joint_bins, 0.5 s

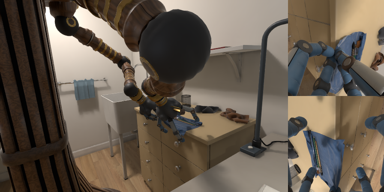R joints 82 58 -139 128 -3 -68 -57, 511 -238 192, 60 0 -80, -56 71 -43, 160, tips 0 -90 179, 90 0 179, 0 90 179, -89 0 179. L joints 18 62 -130 113 8 -89 -15, 526 -34 176, 67 0 -74, 53 70 47, 0, tips 0 8 183, 19 0 172, 4 -8 183, -11 0 184. Torso joints 463. Base. Camera 0 -781 494, 48 86 -18, 86 -50 -7

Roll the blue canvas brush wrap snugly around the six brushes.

112 136 160 133 181 112 113 209 128 128 128 128 128 128 128 128 128 128 128 128 128 128 128 128 128 128 128 0 128 128 128 128 128 128 128 128 128 128 128 128 128 128 128 128
